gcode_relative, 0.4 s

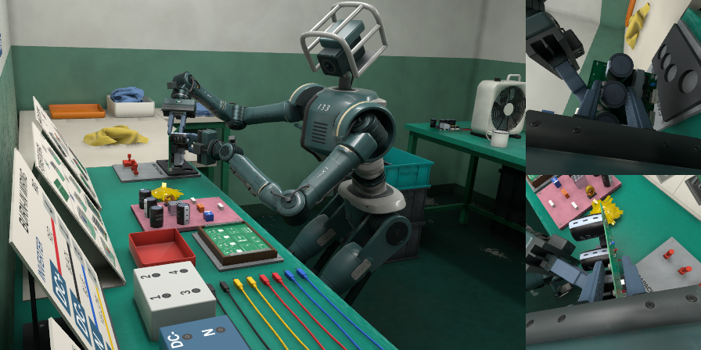R 559 -161 164, 22 64 -73, 95 -32 0, 27. L 517 -160 130, 54 -84 0, 1 0 -100, 34. Base. Camera 768 1534 528, -28 -92 -28, -96 28 5

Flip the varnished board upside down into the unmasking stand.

T1 G91 G1 X-0.5 Y0.5 Z-0.5 A0.0 B0.0 C0.0 S0.0
T2 G91 G1 X0.0 Y0.0 Z0.0 A0.0 B0.0 C0.0 S1.2
